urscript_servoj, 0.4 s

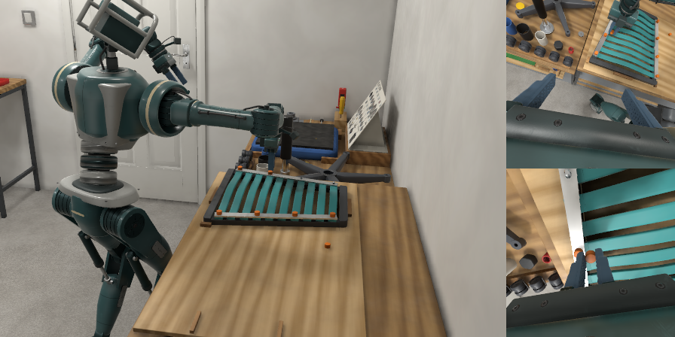R joints 87 76 -98 106 -93 80 95, 409 -395 890, 0 0 -100, -91 -42 0, 17. L joints 109 30 -71 125 -82 72 -135, 323 -36 1160, 26 -54 -80, -86 -51 7, 110. Torso joints 382. Base. Camera -1173 -1342 1641, 77 50 -38, 55 -83 3
servoj([1.5237, 1.3301, -1.7041, 1.8444, -1.6269, 1.4030, 1.6540]) # right
rq_move(216) # right
servoj([1.9028, 0.5154, -1.2437, 2.1857, -1.4320, 1.2634, -2.3626]) # left
rq_move(0) # left
set_torso([0.382])
set_base([0.000, 0.000, 0.0000])

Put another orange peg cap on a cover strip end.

servoj([1.5081, 1.2770, -1.6660, 1.4828, -1.5778, 1.4150, 1.3411]) # right
rq_move(255) # right
set_base([0.000, 0.000, 0.0002])
